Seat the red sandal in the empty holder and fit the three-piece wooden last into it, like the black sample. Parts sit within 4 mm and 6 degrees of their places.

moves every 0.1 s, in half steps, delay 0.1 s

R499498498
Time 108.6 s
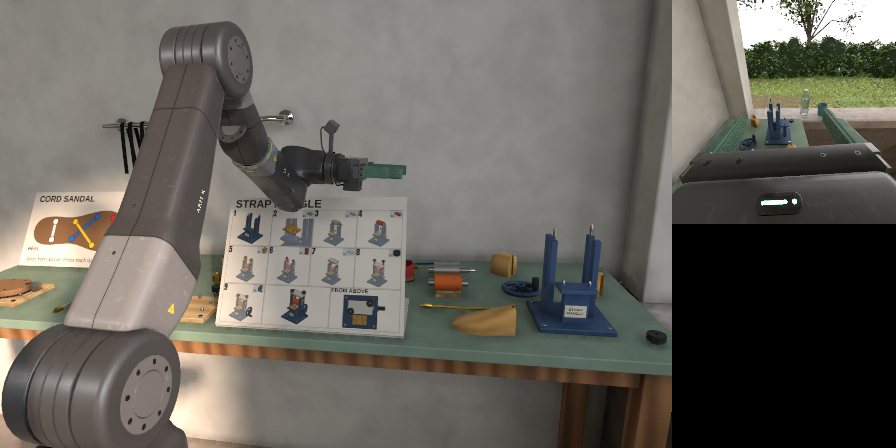C515 R533534476597507478479492403110e455483414

R499494498
R499482498e500486500
R499468496e501470502
R499454496e500458500
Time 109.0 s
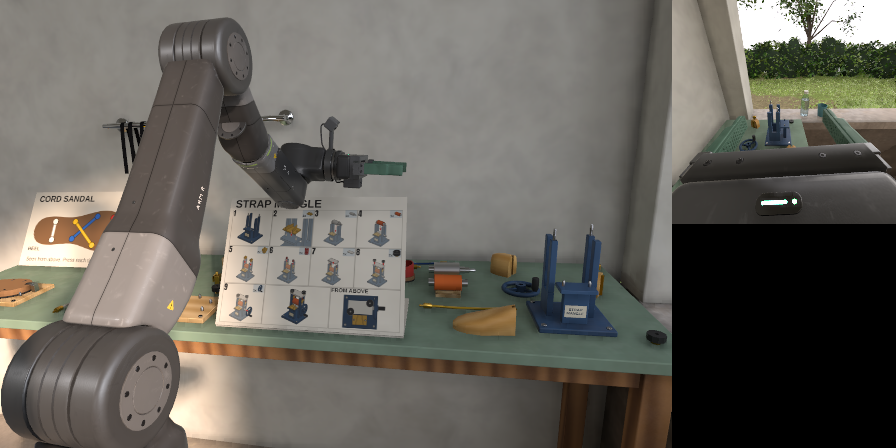C515 R533531476597507478479492403110e455482414

R497446499e499456498
R497450499e500458500
R499456498e500460500
R499460498e501462502
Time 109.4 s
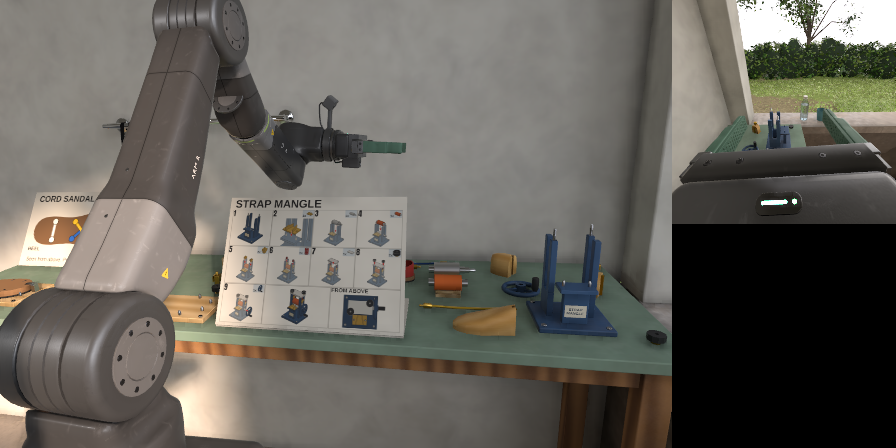C515 R532521476597507478479492403110e454472413

R499462498e501462502
R499462498e501462502
R499460498e501462502
R499458496e501460502
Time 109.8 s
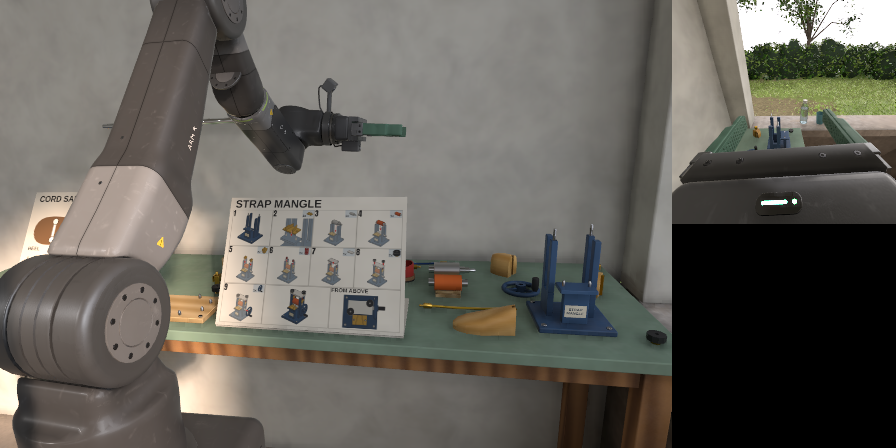C515 R533512476597507478479492403110e454464413

R499464496e501462504
R499478498e502472506
hold
hold
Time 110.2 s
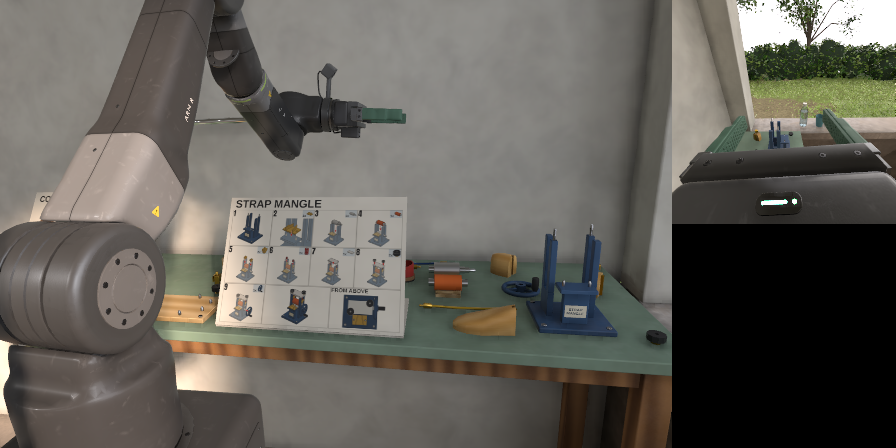C515 R533506476597507478479492403110e455456414

hold
hold
hold
R501510496503500508480
R504524494503498516500
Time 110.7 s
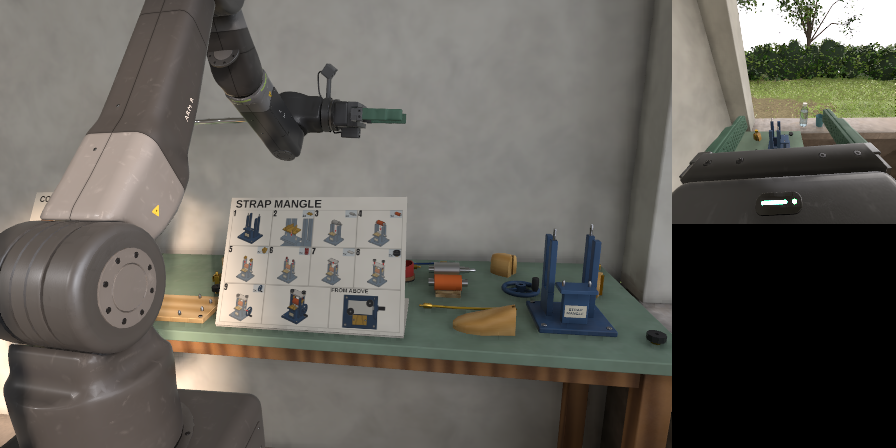C515 R533506476597507478479492403110e455456414

R508534491505496522500
R509542491506498525500
R511550490506498530500
R511554490506496532500
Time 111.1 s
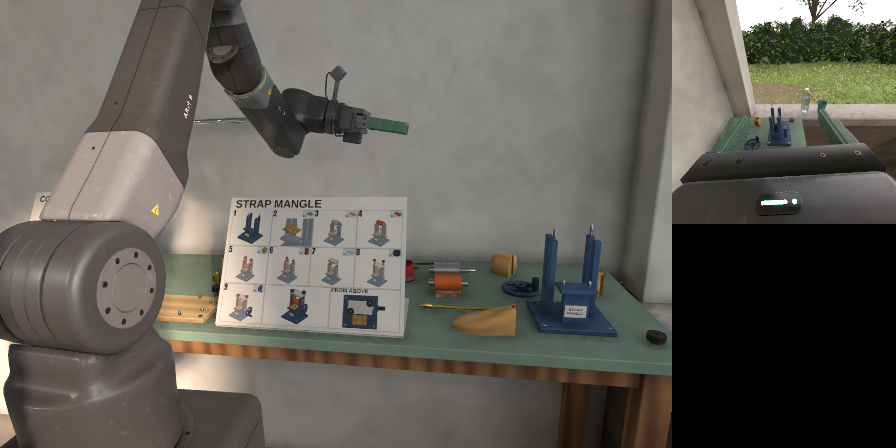C515 R534514475595522480482492402090e455454412

R511554488508496531500
R509552489508496531500
R508548491507496527500
R508540491506496523500
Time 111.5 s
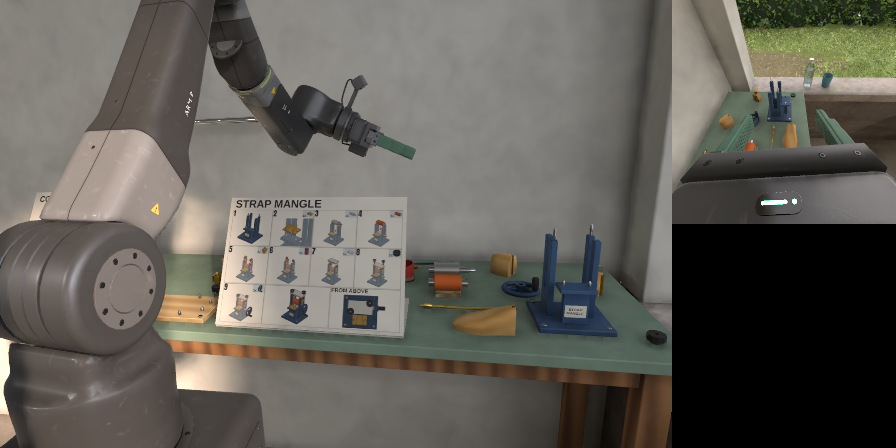C515 R537526473588545485486493401090e457453410

R504528492504498518500
R502518493502498512500
R501508496
hold
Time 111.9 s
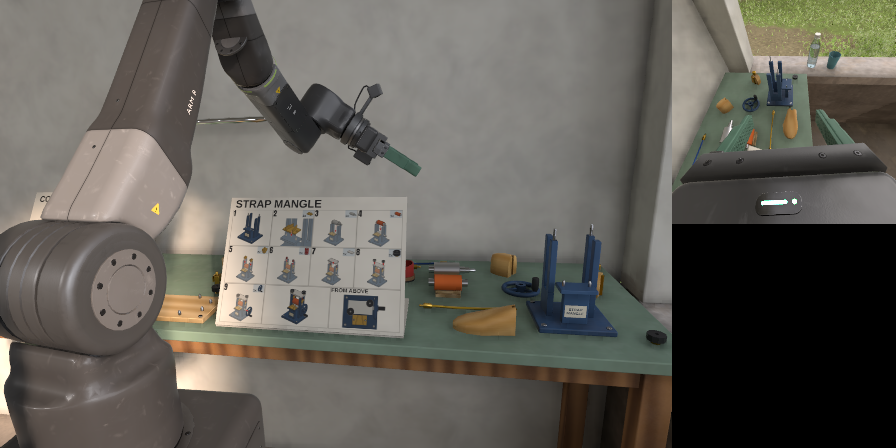C515 R538533472581557488489494401090e458452409

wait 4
R497496497
hold
R499498496
hold
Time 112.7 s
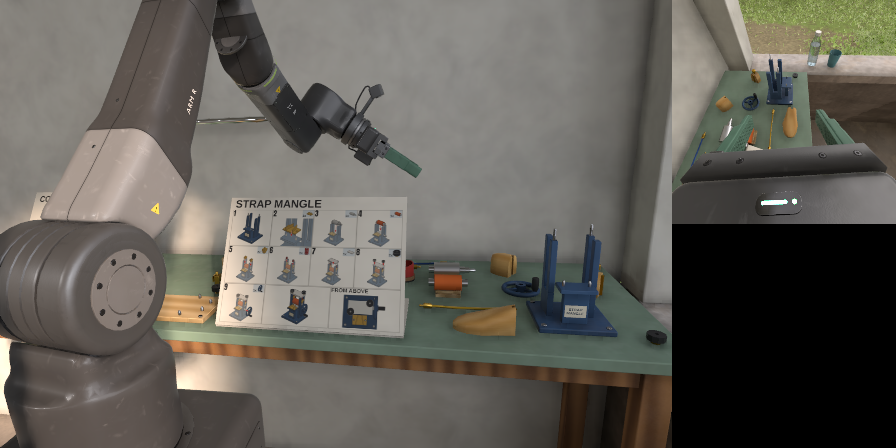C515 R538533472581557488489494401090e458452408

hold
B502502500
B508506500
B518513500
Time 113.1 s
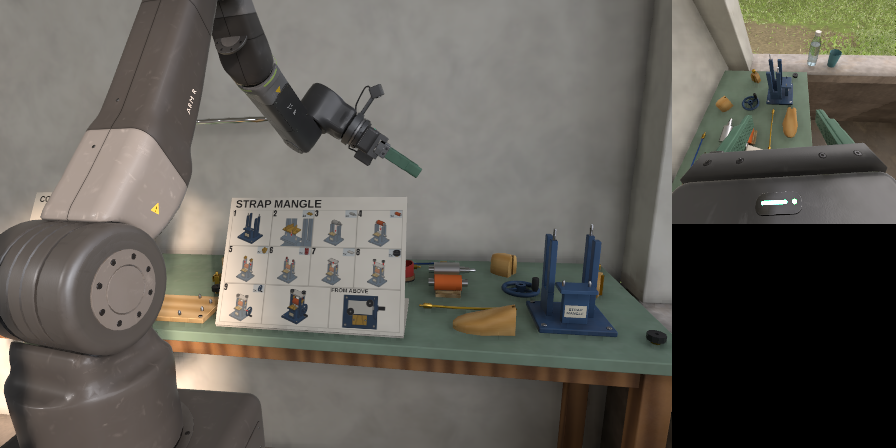C515 R538533472581557488489495401090e458452409

B527520500
B535527500
B541532500
B546535500
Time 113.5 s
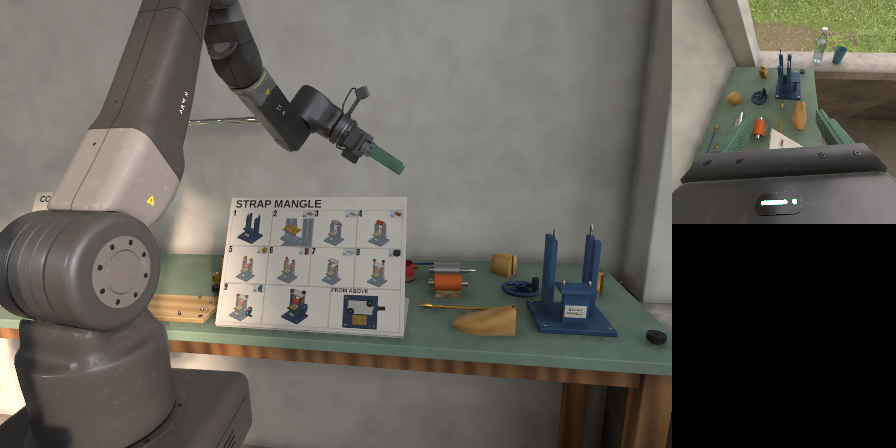C515 R531533486581557488489495401090e452452421

B550538500
B552539500
B552539500
B550538500
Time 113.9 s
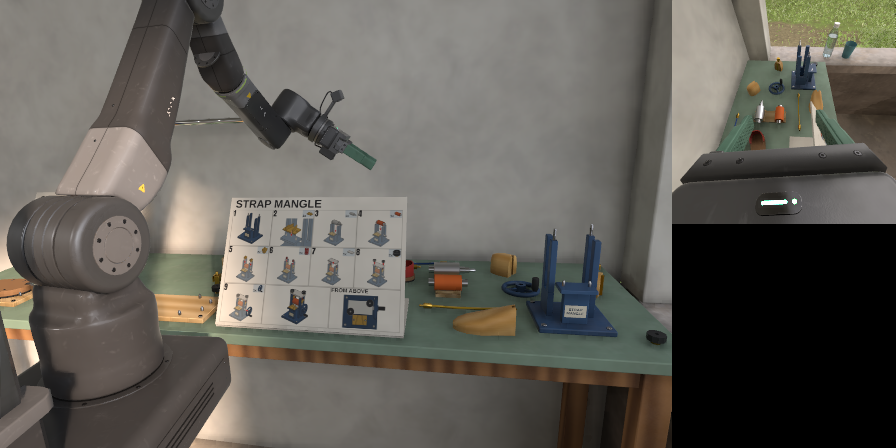C515 R518534511581557488489494401090e439452445

B546536500
B541532500
B535526500
B527520500
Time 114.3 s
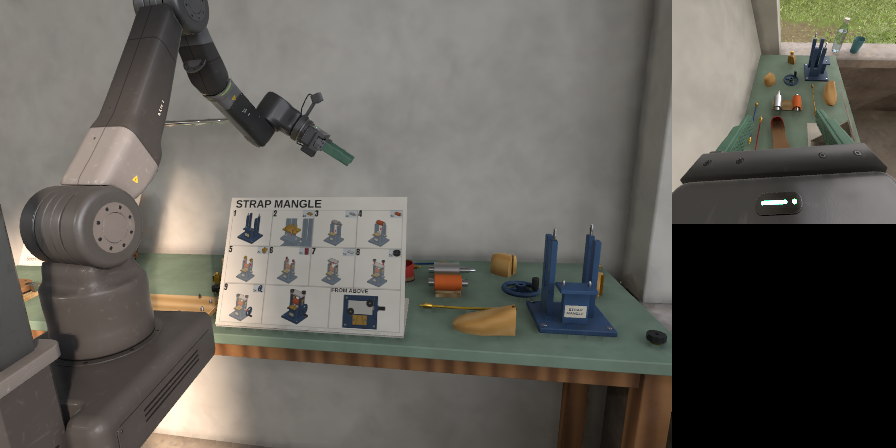C515 R506533532581557488489494401090e427452467

B519514500
B510507500
hold
hold
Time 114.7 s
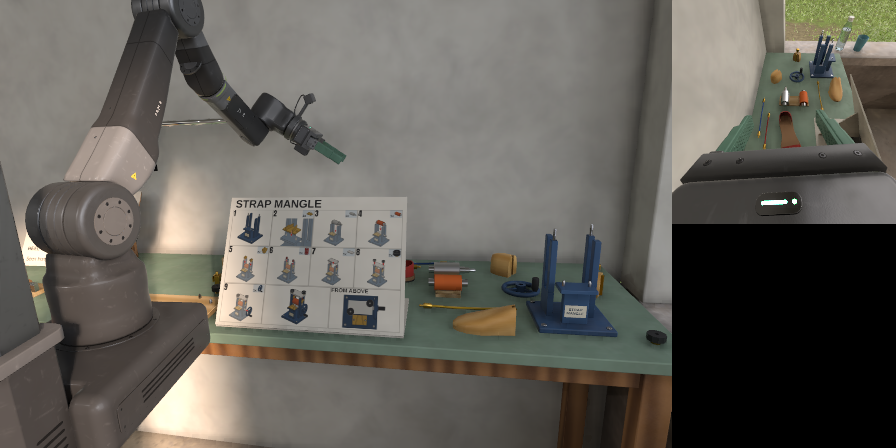C515 R502533540581557488489494401090e422452477

hold
hold
hold
hold
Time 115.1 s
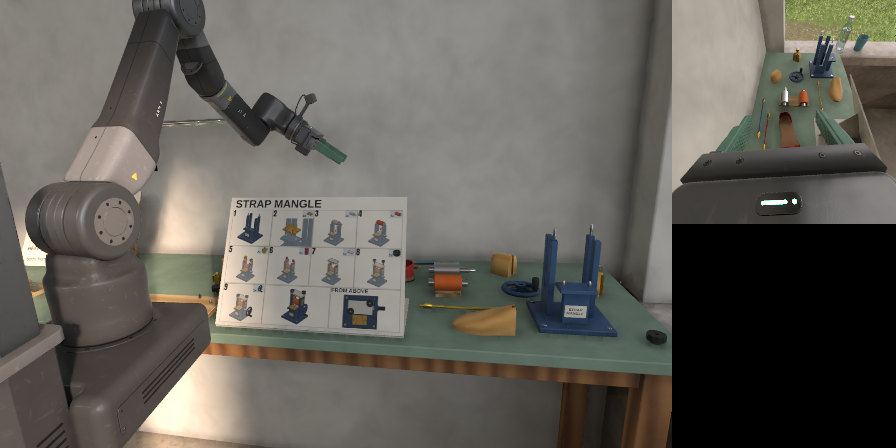C515 R502534540581557488489494401090e422452477

R499502498
R503522497500498506500
R506546494503498514500
R512568492503498520500
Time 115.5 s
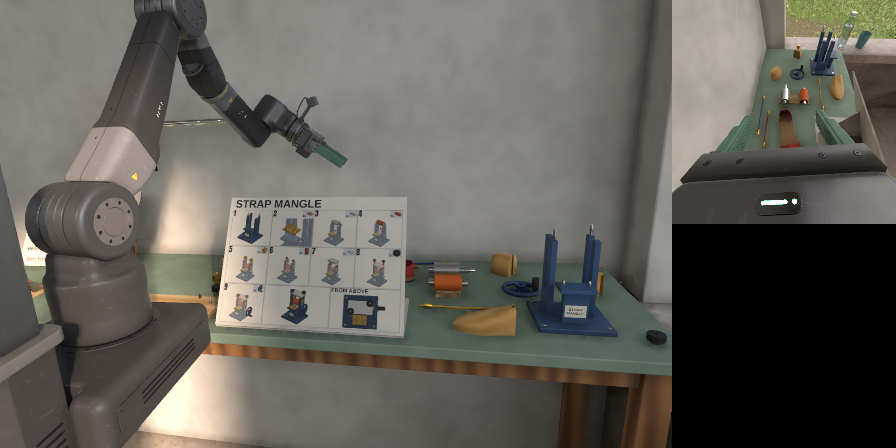C515 R503537540579560489490494401090e423453477

R514584491502496525500
R516594491502496527500
R514596491505494528500
R513598489505494528500
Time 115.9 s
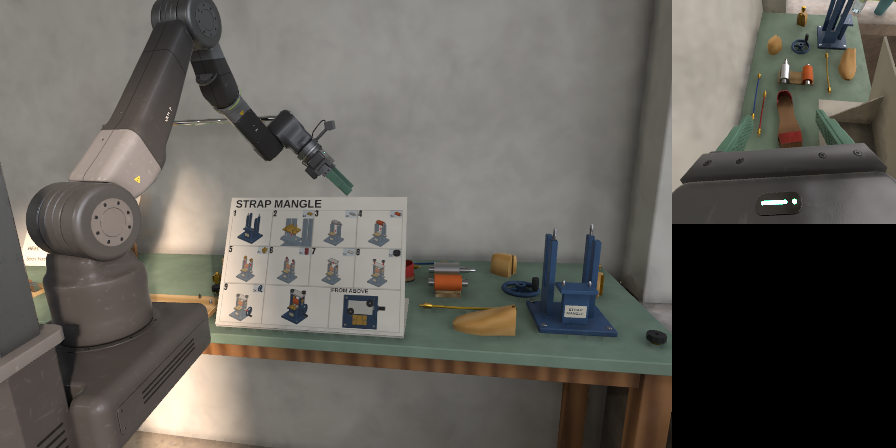C515 R506556538567574492494495400090e428457481

R513596489504496526500
R513596489504496524500
R511594488506494523500
R509584489505494522500
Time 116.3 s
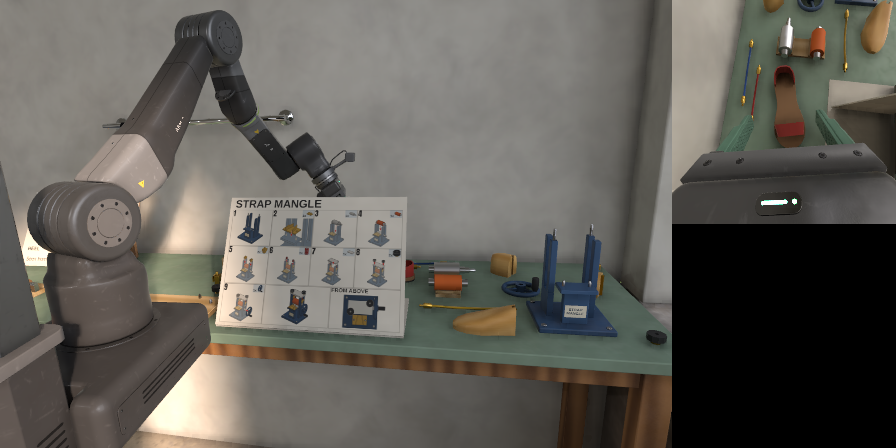C515 R509578536552586496498497400090e437465485

R509570491504496518500
R506550494504498511500
R503530495503498508500
R499514496
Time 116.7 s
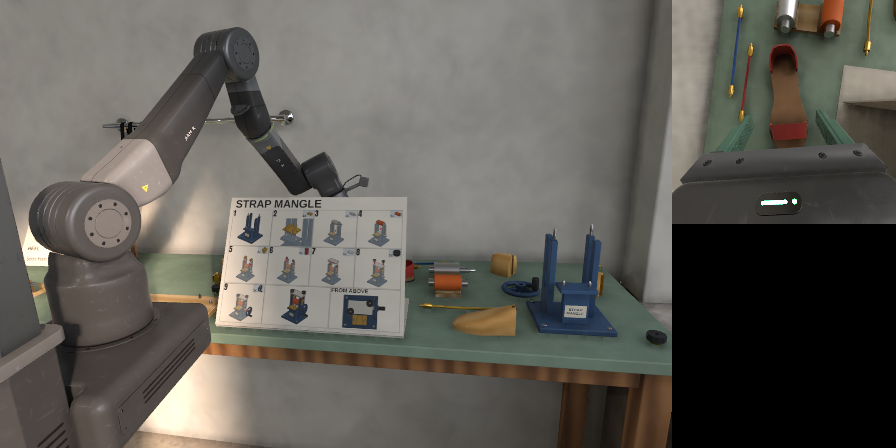C515 R512592535541591500501500400090e444472488

hold
hold
hold
R516508497
R534522495
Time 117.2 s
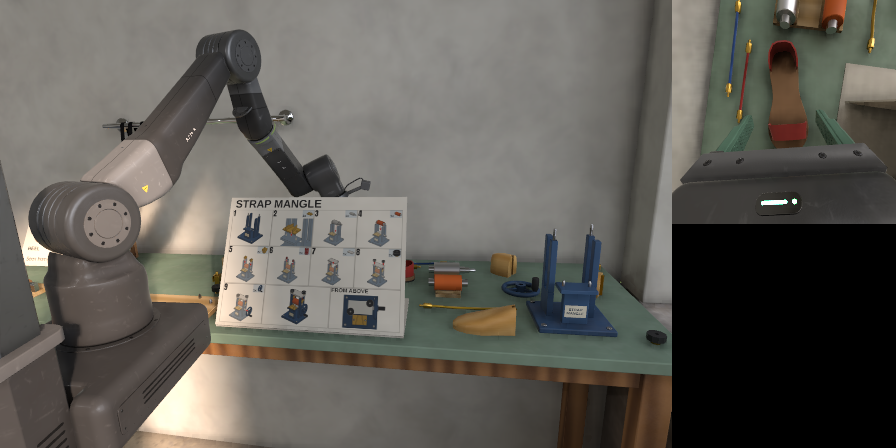C515 R512594535540591501502500400090e445473489

R551534494500502500500
R557538494
R547542495
R530542496501500497500
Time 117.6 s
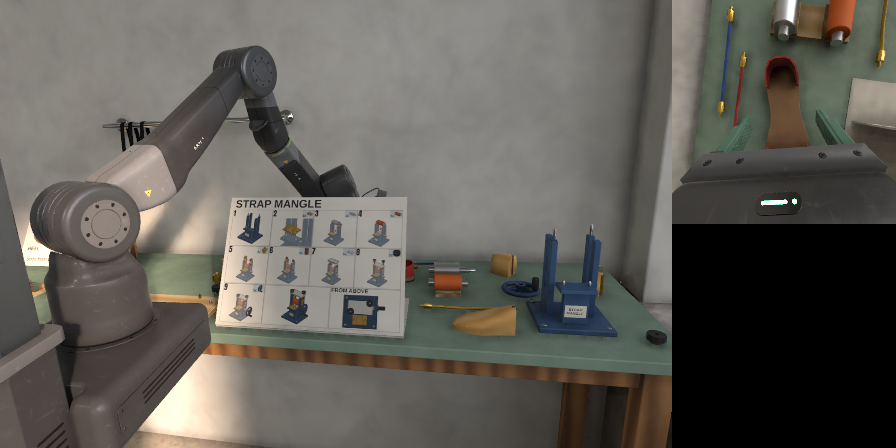C515 R523602534540592500501500400090e452481490

R515540499
R504540499
R499536498
R499526498
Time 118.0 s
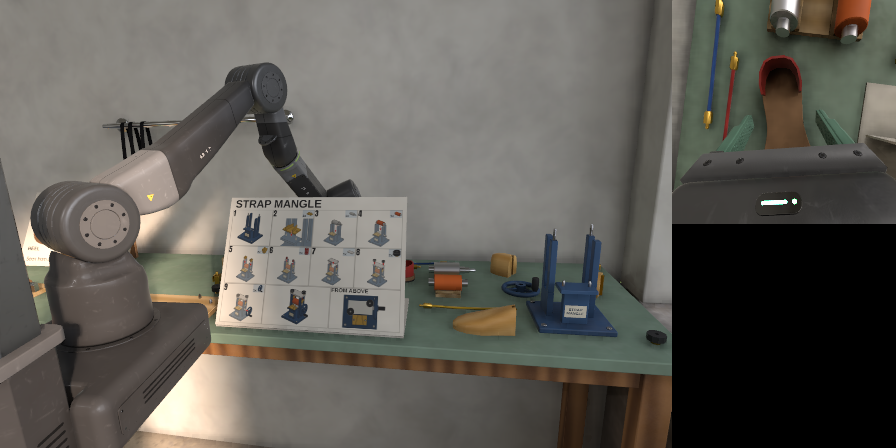C515 R526611533541591500501500400090e457489493

R498512501
R497502499
hold
hold
R497498499500500500460
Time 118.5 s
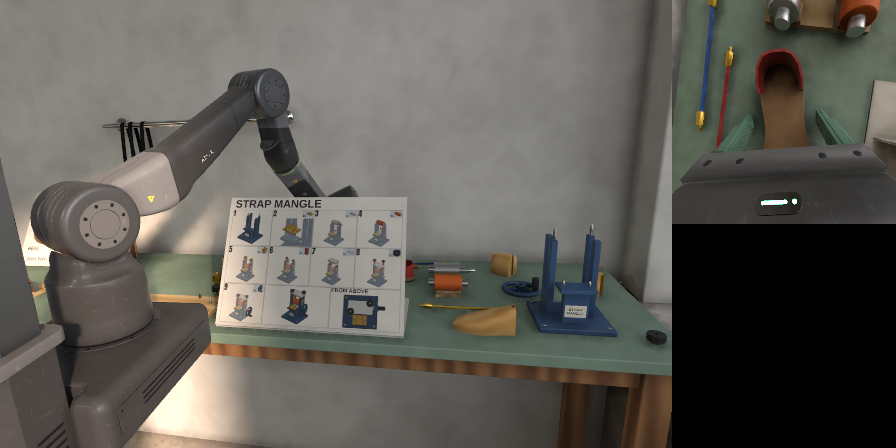C515 R527614534541591501501500400090e458491494

R497498499500500500460
R497498499500500500460
R497498499500500500460
R497498499500500500460
R497498499500500500490
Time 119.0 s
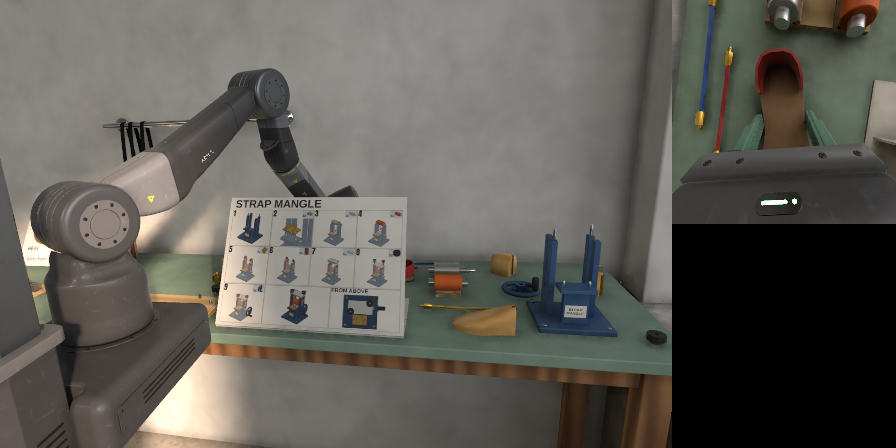C515 R526614533541591500501500400059e458491494

R499494498500500500490
R499474498500500500490
R497448499502502499500
R489430499503508501500
R479422501503516501500
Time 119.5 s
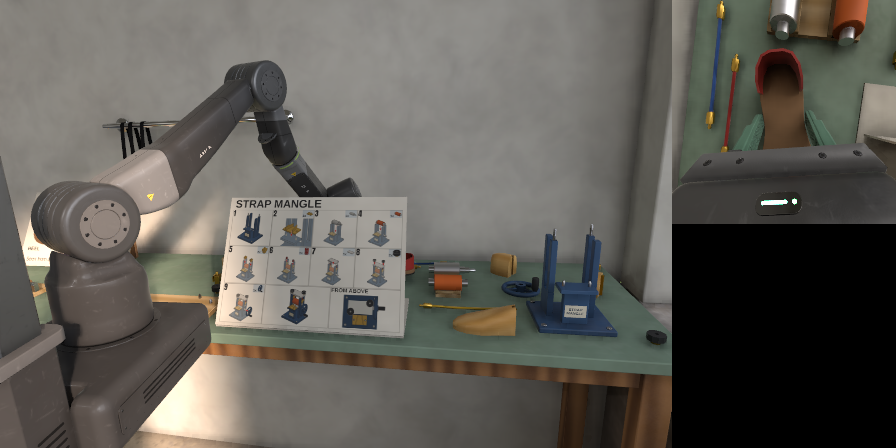C515 R526607533541591501499501400059e456488492

R465428501505526503500
R449438500508532504500
R442448502508536506500
R440454503508536506500
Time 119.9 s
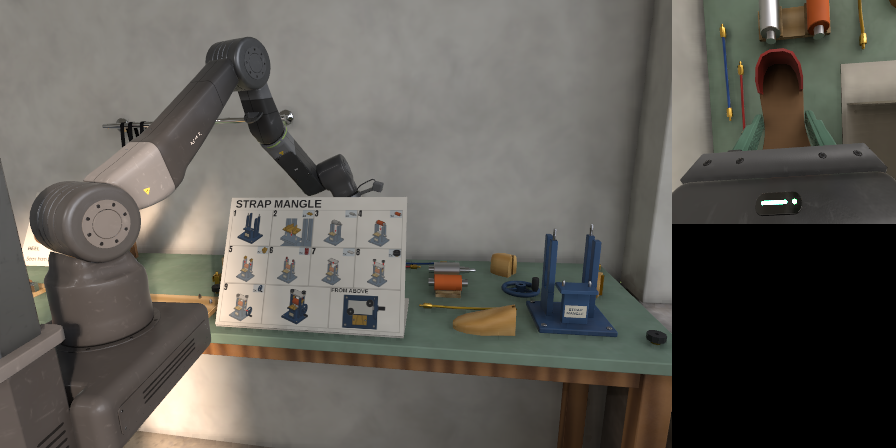C515 R518593534539592497479505402059e449477489

R436458504508536506500
R434462505508536506500
R433466508508536506500
R431470508508538506500
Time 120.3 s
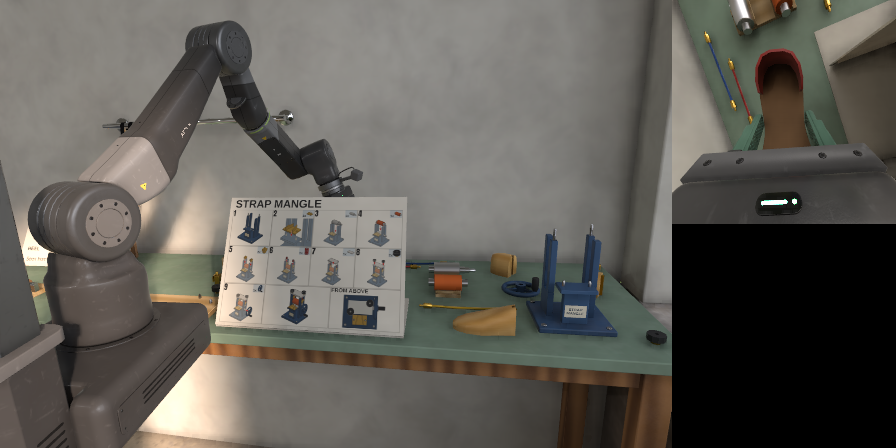C515 R504584535533594493453510412059e441469488

R429472509508538506500
R427474509508536506500
R425478510506536506500
R425480510506536506500
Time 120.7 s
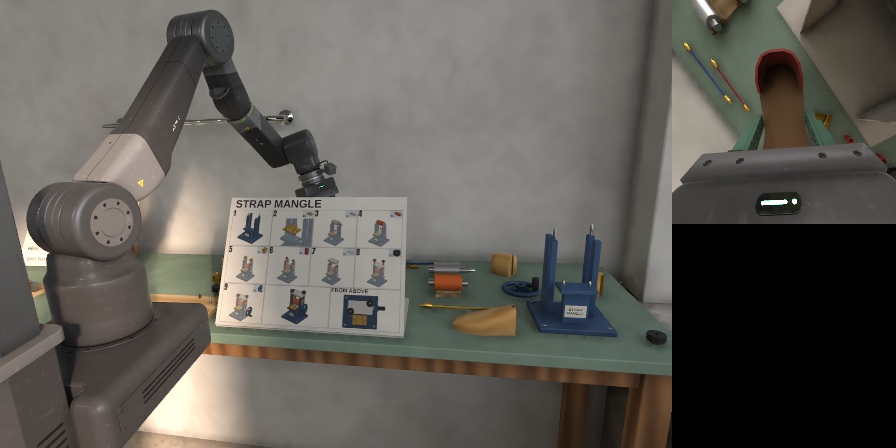C515 R489579538527596490430513430059e432464487

R425482510506536504500
R423482509506536504500
R423486509506536506500
R425486508506538506500
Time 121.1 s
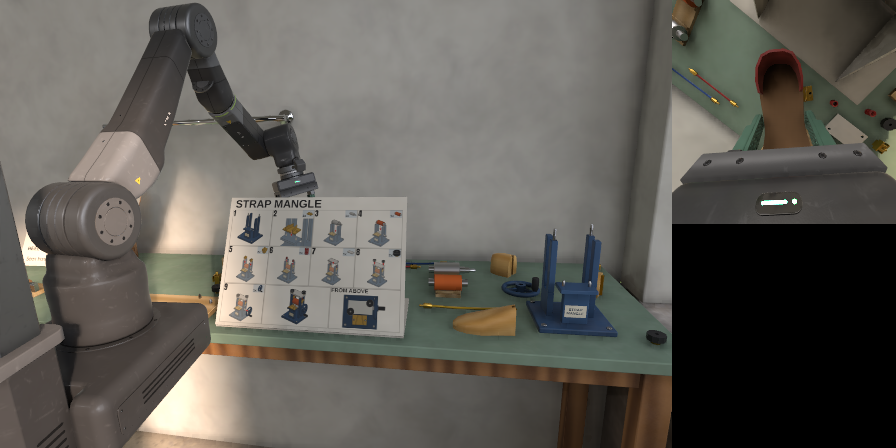C515 R472575540521597488413512453059e424460486

R424488506504538505500
R424490506504536505500
R426492506504536505500
R427492501504536505500
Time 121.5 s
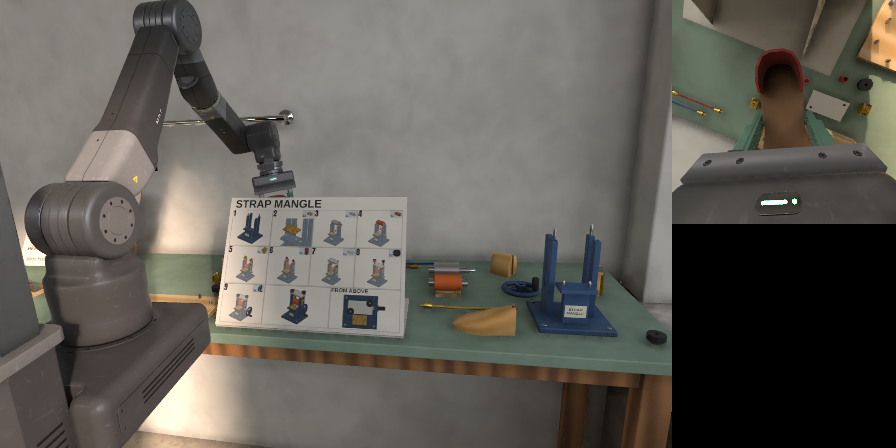C515 R456574542513598486403510480059e417458486

R425496497502536506500
R427498495503538508500
R430502492501538508500
R430504487500536506500
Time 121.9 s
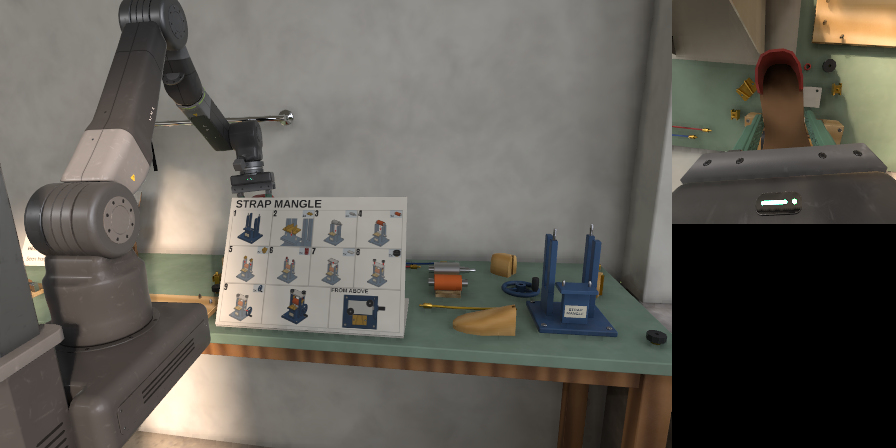C515 R440573542505599485401506508059e411456484

R432506485500536506500
R433506482500538506500
R437508481500538506500
R439512480500536506500
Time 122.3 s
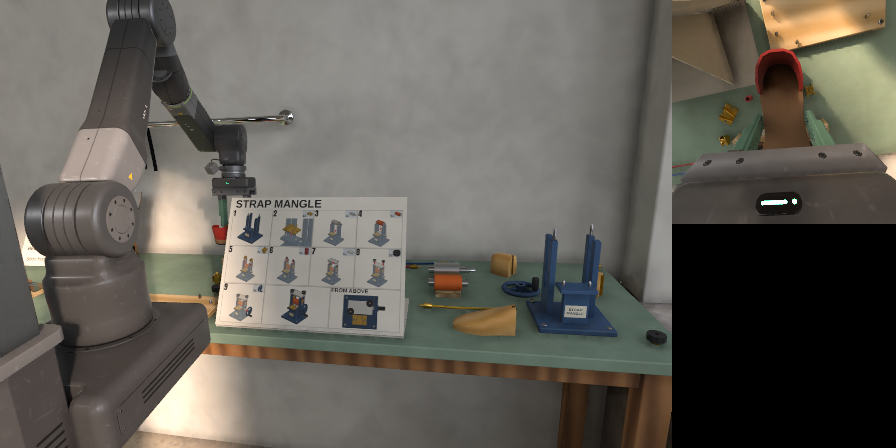C515 R425575538496599485407502536059e406454483

R440514478498536507500
R441516475499536509500
R445516474499536509500
R448518471498538507500
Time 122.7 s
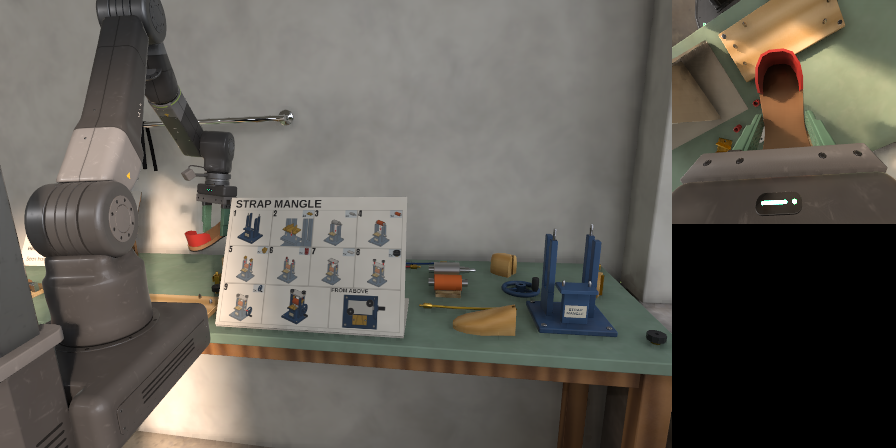C515 R412579534487598486420498560059e402453482

R452520470498538507500
R454520471499536509500
R458520470499536509500
R461520466496536508500
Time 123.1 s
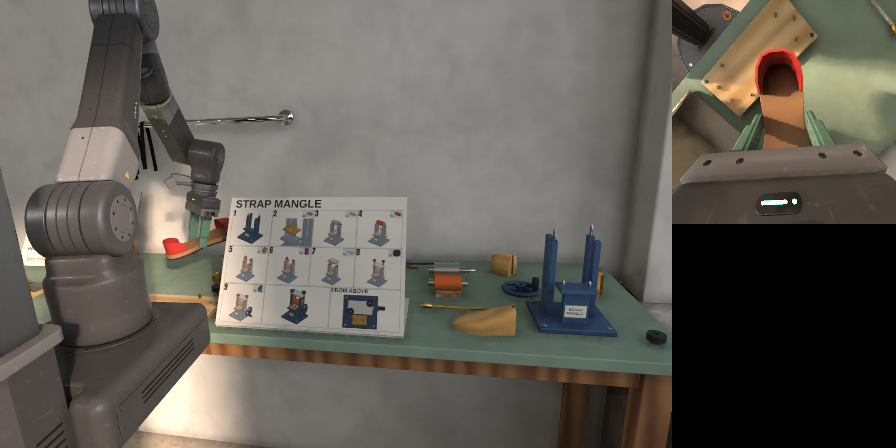C515 R401584528478597489441495580059e400452480

R467520465496536508500
R470520466498536507500
R473520465498536507500
R477520463497536509500
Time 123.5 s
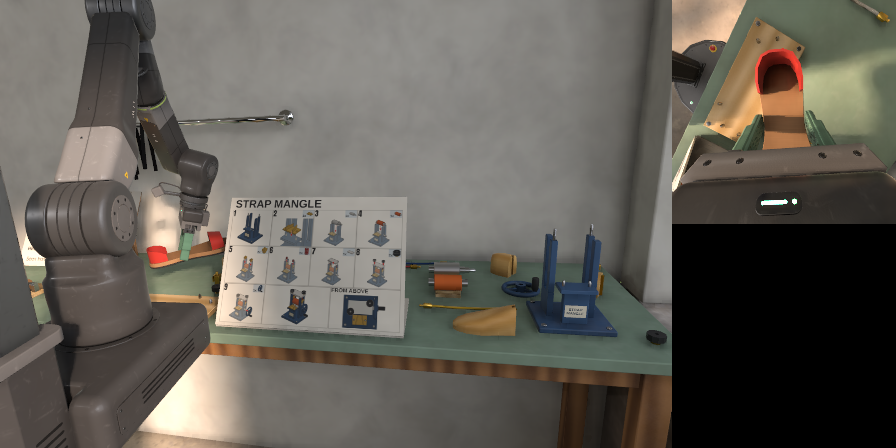C515 R394589520470595495466495594059e398451479

R482520464497536509500
R484522463496536508500
R486522465496536508500
R491520465496536508500
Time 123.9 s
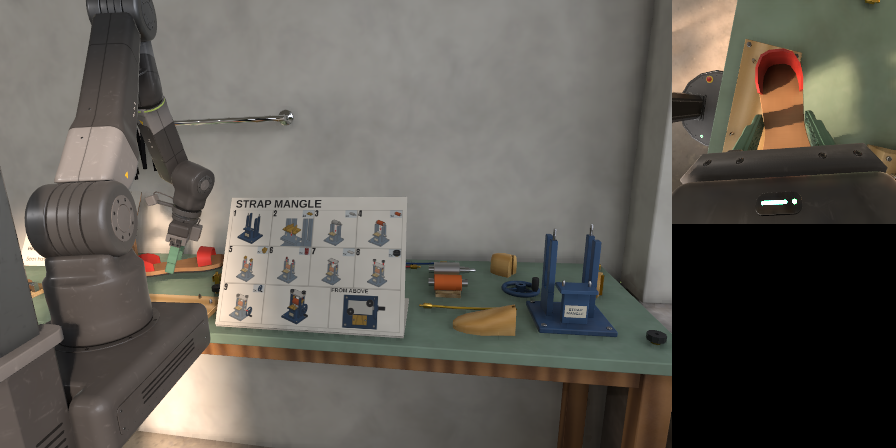C515 R390594513463593501493496600059e399452480

R494518468496534506500
R497514472496530506500
R497510480497522505500
R499506485499514503500
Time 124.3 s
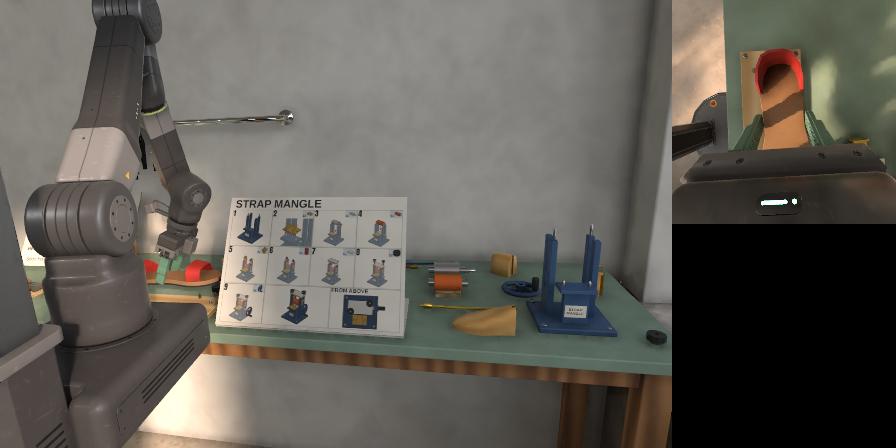C515 R388598507460591508518499598059e400453481

R499502492
hold
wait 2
R483514493
R466528486500498500500
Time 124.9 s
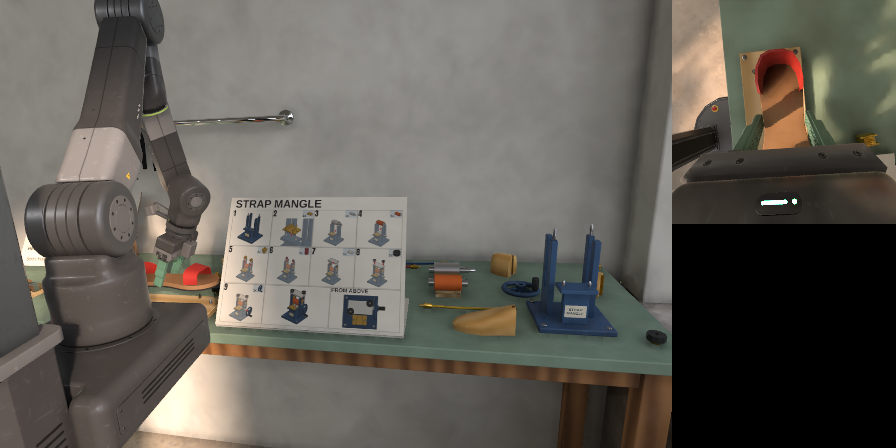C515 R388599505460591509522500598059e401453482

R463534485
R471532489500498500500
R482528491
R492524496
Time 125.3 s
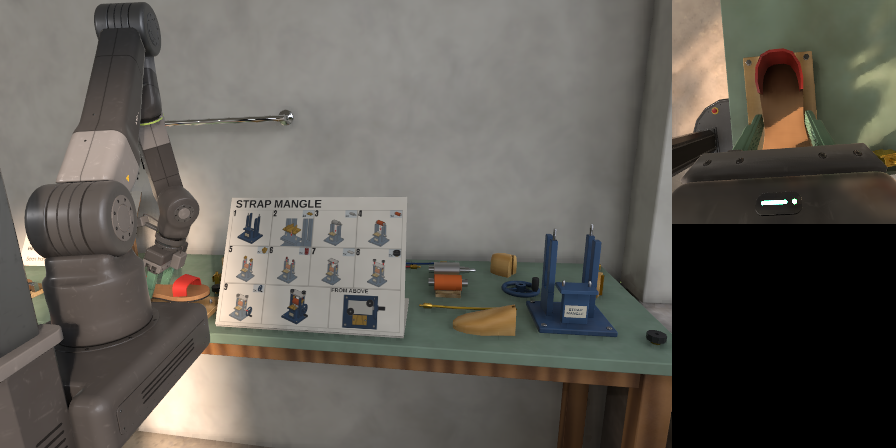C515 R381606503460591508521500598059e397459488

R499520498
R501518497
R501510497
hold
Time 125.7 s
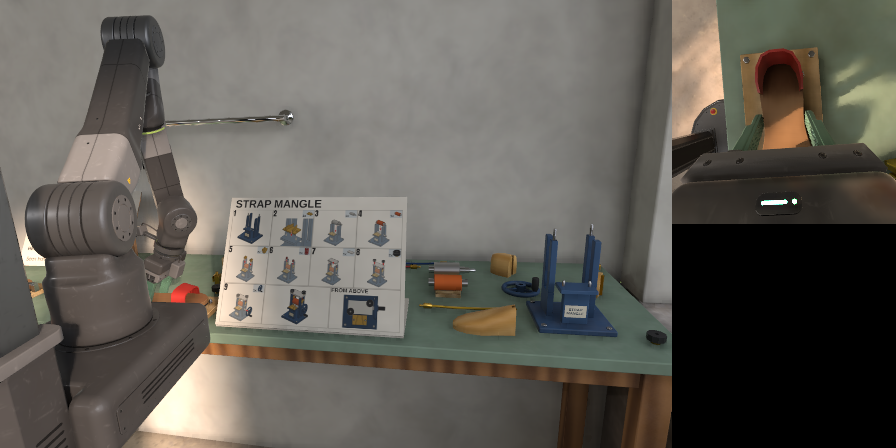C515 R380611503460591508520500598059e397463493

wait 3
R502500499
hold
hold
R499500498500500500528
hold
hold
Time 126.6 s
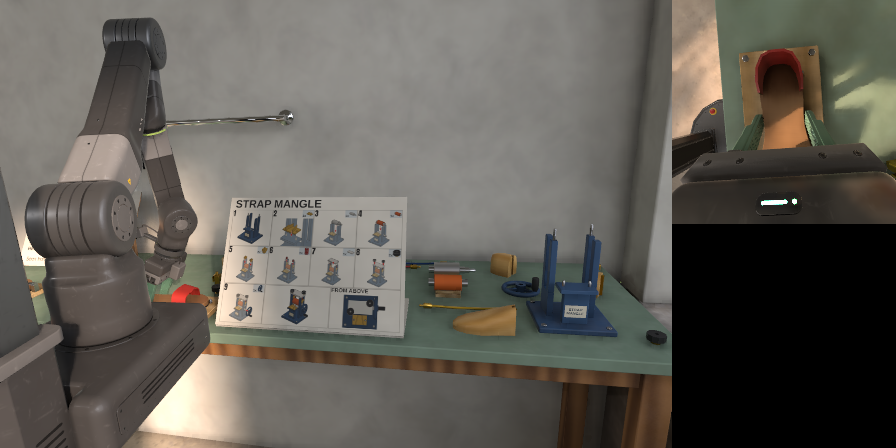C515 R380611503460591508520500598059e397464493

hold
hold
hold
hold
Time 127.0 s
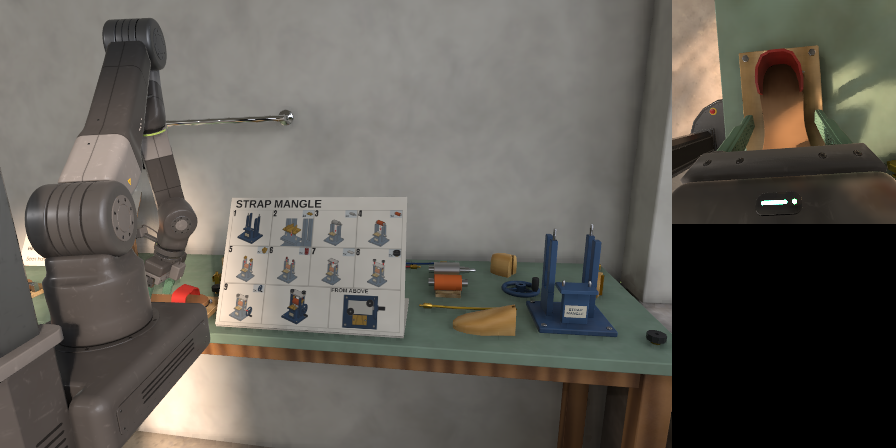C515 R380611503460591508520500598087e397464494

hold
R501488497
R501470497
R501456497
R499448498
R500452500
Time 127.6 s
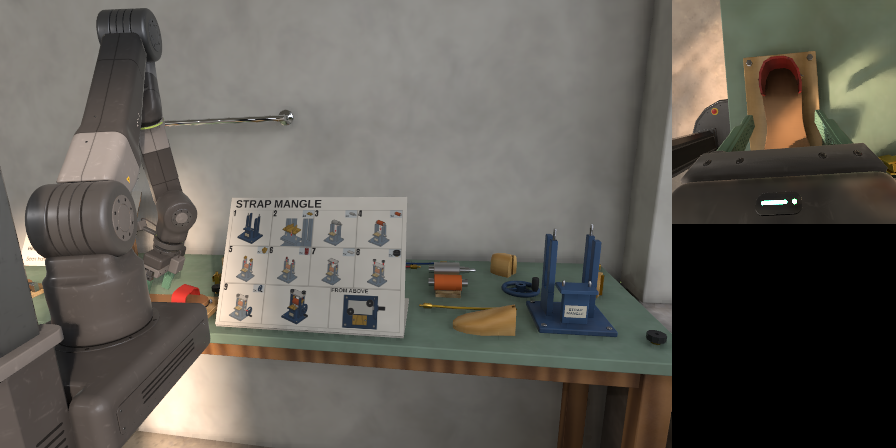C515 R380606503460591508520500598087e396459488

R499464498
R499478498
hold
hold
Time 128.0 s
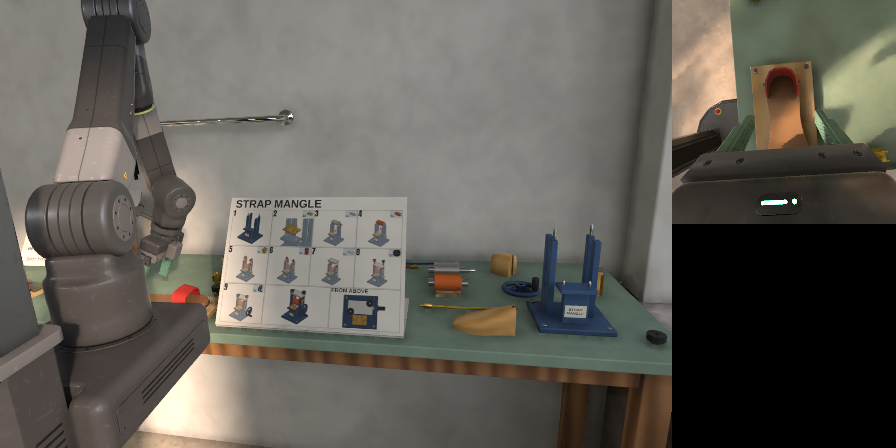C515 R380598503460591508520500598087e395452480

hold
R508492491500490500500
R513486481502480499500
R520482470502472499500
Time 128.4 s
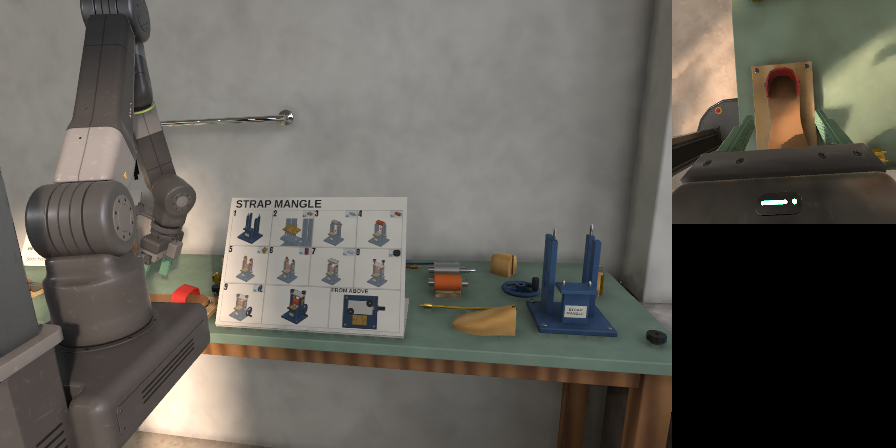C515 R381597502460591507517500598087e396452480

R523478467500466500500
R526478464500464500500
R527478461502462499500
R529480461501462497500
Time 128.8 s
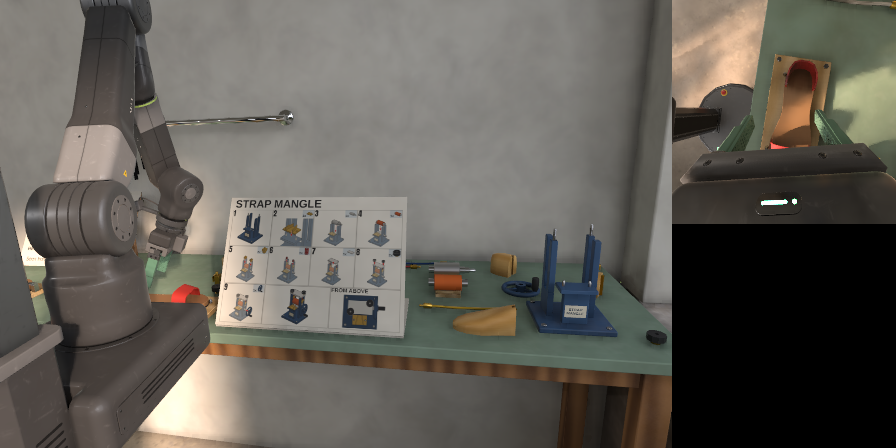C515 R386593496459591498494499600087e398448476

R531482460499462498500
R532484462500462500500
R532484464500462500500
R534486463499462498500
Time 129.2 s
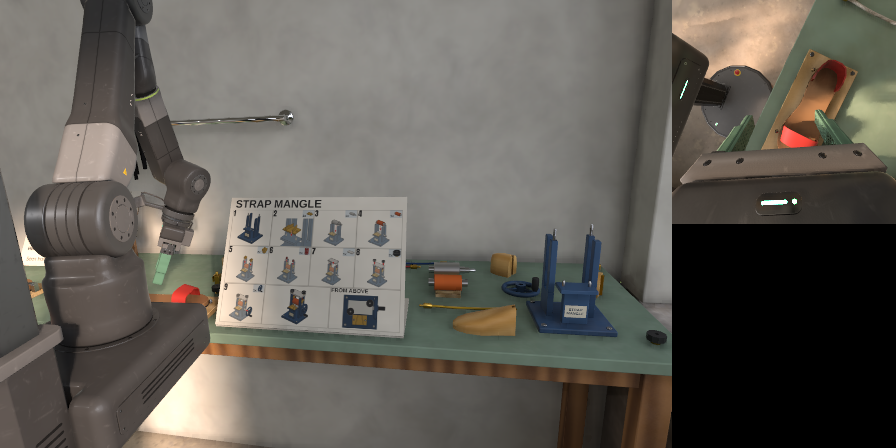C515 R392589487462591487465499594087e401446471

R536488463499462498500
R537488465499462498500
R537488467499462498500
R537490467500462500500
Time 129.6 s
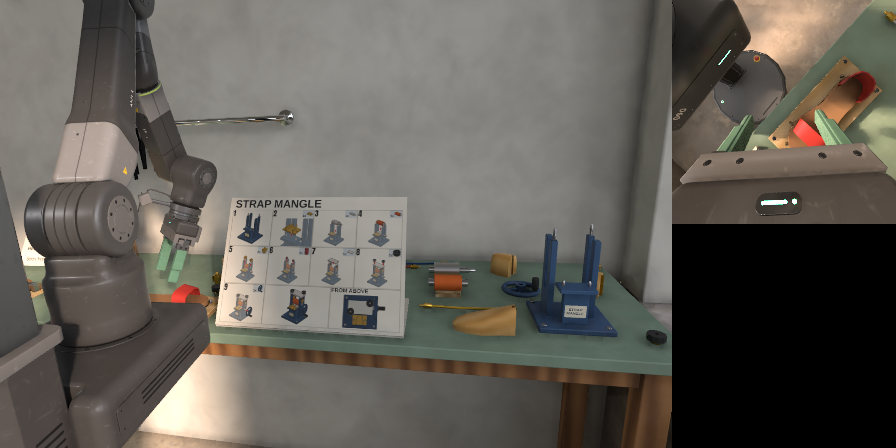C515 R400586480468592477439499580087e403444468

R540492468500462500500
R541492470499462498500
R541492470499462498500
R541492472499462498500
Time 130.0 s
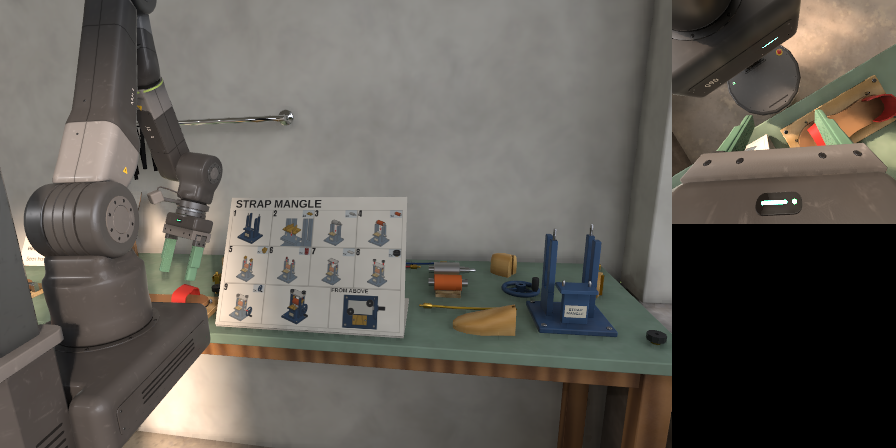C515 R409584473476592469419499559087e405443466

R542494473499462498500
R541494476500466500500
R535494480498470501500
R527496485497478499500
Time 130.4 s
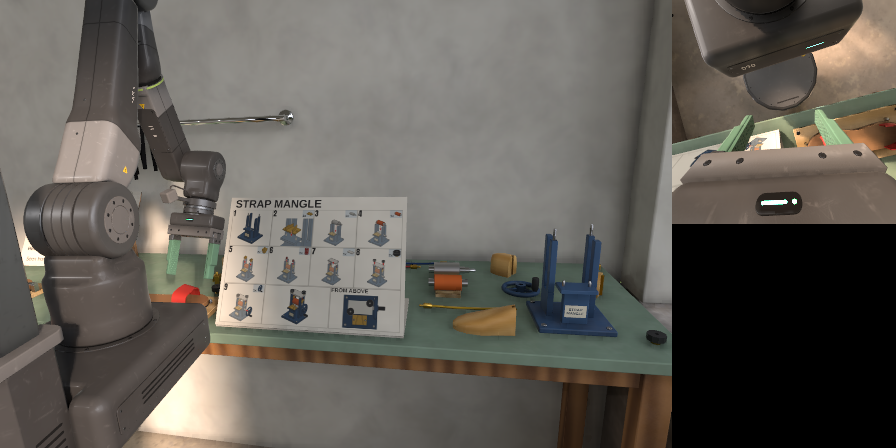C515 R418583467486592463406499534087e407442464

R516498491499486498500
R506500494500492500500
R503500497
hold
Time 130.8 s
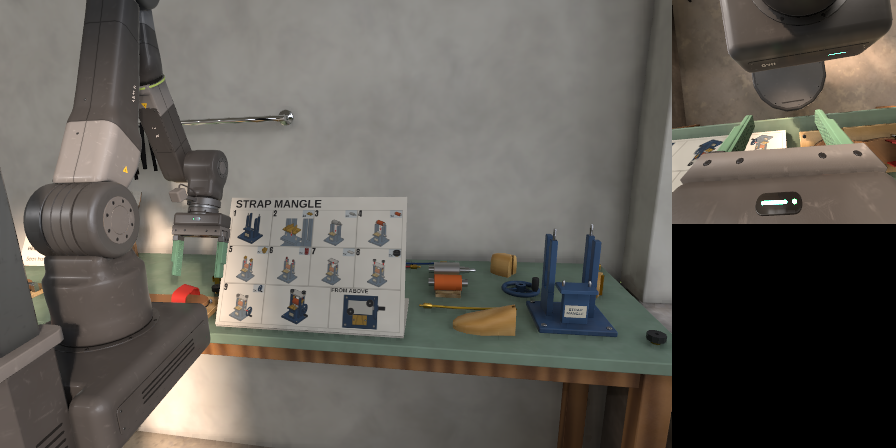C515 R422582465490591461403499522087e407442463

hold
hold
B500495500
B499486500
B498476500
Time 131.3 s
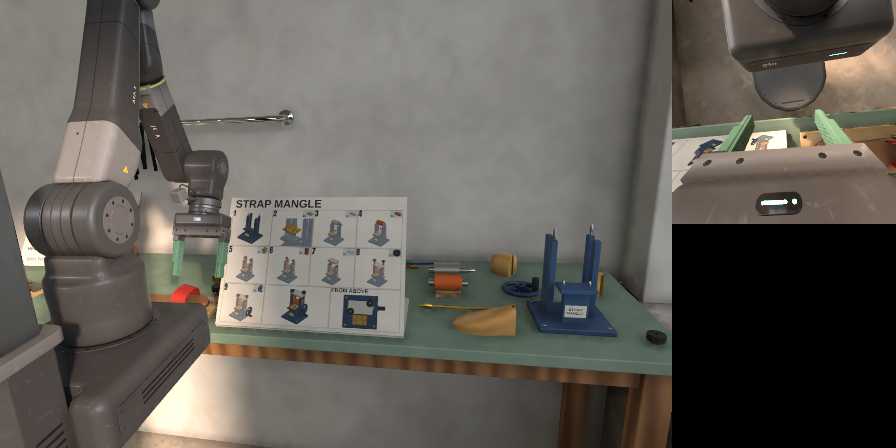C515 R423582465491591461402500522087e408442464

B498467500
B498458500
B498451500
B497445500
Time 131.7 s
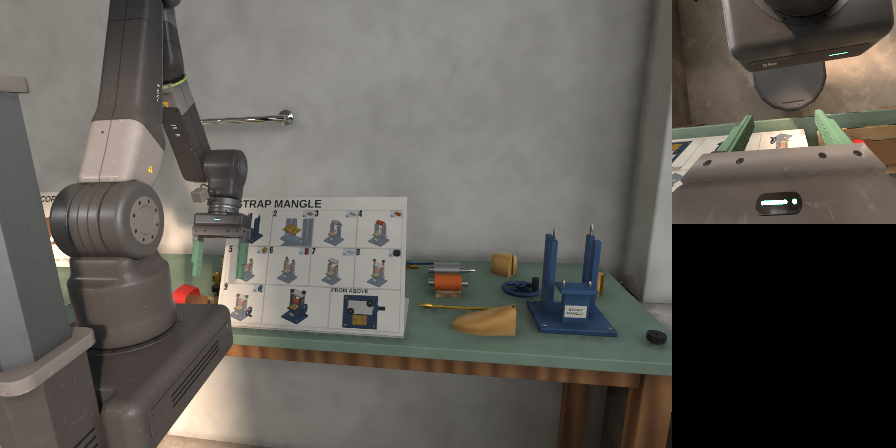C515 R436582462491591461402500522087e422442461

B496440500
B496436500
B496433500
B496432500
